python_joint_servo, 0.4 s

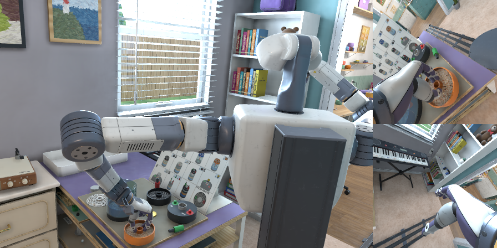R joints 94 35 -56 92 -116 103 -134, 606 -178 490, 0 0 -100, 100 0 0, 96, tips 15 -12 123, 21 106 124, 4 106 125, -13 107 122, -28 104 102. L joints 78 123 -132 122 125 -25 -104, 184 427 52, 11 8 -99, -56 83 0, 21, tips 15 -28 124, 24 -63 126, 6 -65 125, -10 -41 62, -21 -40 56. Torso joints 743. Camera -760 261 710, 97 2 -26, 4 -100 7
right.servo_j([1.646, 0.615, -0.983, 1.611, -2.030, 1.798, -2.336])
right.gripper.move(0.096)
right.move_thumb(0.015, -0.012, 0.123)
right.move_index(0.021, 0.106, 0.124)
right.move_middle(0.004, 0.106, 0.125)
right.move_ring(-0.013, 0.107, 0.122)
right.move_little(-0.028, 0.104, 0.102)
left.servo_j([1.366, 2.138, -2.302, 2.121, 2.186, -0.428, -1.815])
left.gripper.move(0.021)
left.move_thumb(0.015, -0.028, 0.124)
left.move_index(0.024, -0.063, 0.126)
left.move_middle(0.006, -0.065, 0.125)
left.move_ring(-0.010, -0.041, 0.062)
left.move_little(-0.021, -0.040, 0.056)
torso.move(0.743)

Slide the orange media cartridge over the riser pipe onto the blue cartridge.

left.servo_j([1.211, 2.292, -1.930, 2.258, 2.190, -0.617, -1.655])
left.gripper.move(0.007)
left.move_thumb(0.016, -0.038, 0.121)
left.move_index(0.023, -0.058, 0.124)
left.move_middle(0.006, -0.061, 0.124)
left.move_ring(-0.010, -0.041, 0.057)
left.move_little(-0.021, -0.040, 0.053)
